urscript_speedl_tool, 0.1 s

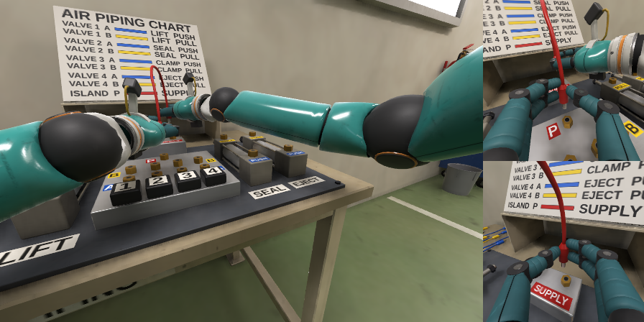R -208 56 573, -75 12 65, 65 -5 76, 8, tips 0 -13 145, 12 12 147, -12 13 147. L -184 73 431, -7 7 100, 99 16 5, 7, tips 0 12 145, 12 -12 146, -12 -13 147. Base. Head -25 20. Camera 192, 0 34 94, 100 0 0

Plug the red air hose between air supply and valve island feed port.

speedl(in_tool([-0.053, -0.001, 0.006, 0.00, 0.00, 0.00]), a=5) # right
rq_move(255) # right
set_thumb([0.000, 0.000, 0.000]) # right
set_index([0.000, 0.000, 0.000]) # right
set_middle([0.000, 0.000, 0.000]) # right
speedl(in_tool([-0.050, 0.008, 0.004, 0.00, 0.00, 0.00]), a=5) # left
rq_move(255) # left
set_thumb([0.000, 0.000, 0.000]) # left
set_index([0.000, 0.000, 0.000]) # left
set_middle([0.000, 0.000, 0.000]) # left
set_base([0.000, 0.000, 0.00])
set_head([0.00, 0.00])
